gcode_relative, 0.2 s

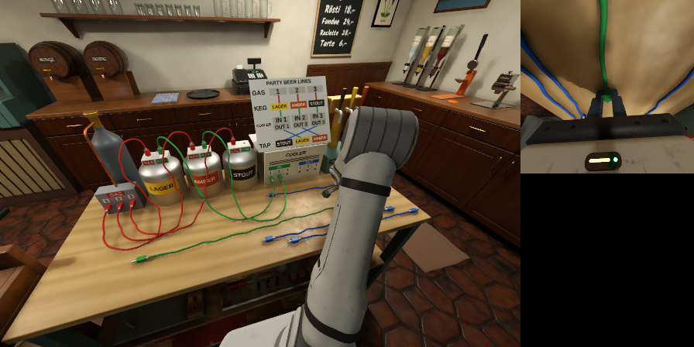R 466 -403 815, 4 -50 -86, 100 7 0, 15. Base. Camera 8 129 1396, 78 -20 -60, -24 -97 0

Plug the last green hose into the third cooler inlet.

G91 G1 X0.6 Y0.8 Z8.1 A0.0 B0.0 C0.0 S0.0
